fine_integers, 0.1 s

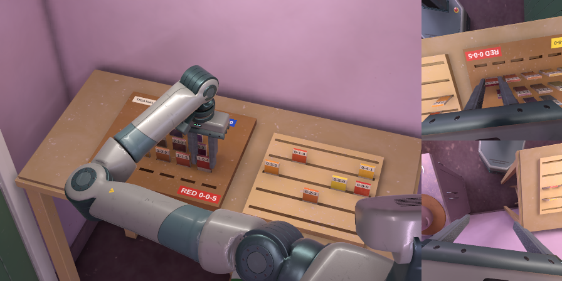R 681 -21 241, 0 0 -100, 0 100 0, 128. L 366 621 74, 0 0 -100, -29 96 0, 37. Base. Camera -500 -86 1316, 54 43 -72, 59 -81 -3
68061,-2066,24105,-7,-31396,37,12800,36624,62095,7376,-4526,31068,21,3697,0,0,0

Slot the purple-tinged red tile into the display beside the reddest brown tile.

68050,-2074,24108,-8,-31397,21,12800,36616,62082,6744,-4523,31069,22,2801,3,-1,1
